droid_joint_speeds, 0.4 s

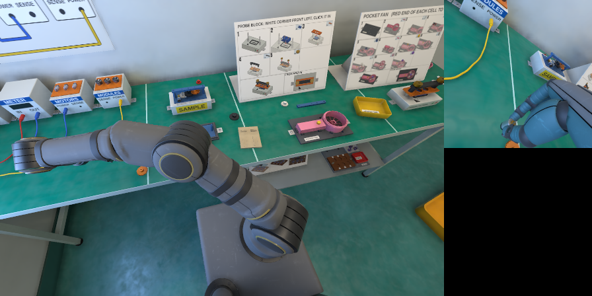R joints -47 47 31 63 -57 91 116, 374 412 84, 0 0 -100, 81 -59 0, 1, tips 13 30 105, 13 49 105, 5 37 55. Torso joints 442. Base. Camera 7 144 600, 52 -13 -84, -23 -97 0

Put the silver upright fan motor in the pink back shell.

[0.00, 0.00, 0.00, -0.01, 0.00, 0.01, -0.01, 1.00, 0.000, 0.000, 0.000, 0.000, 0.000, 0.000, 0.000, 0.000, 0.000, 0.000, 0.000, 0.000, 0.000]
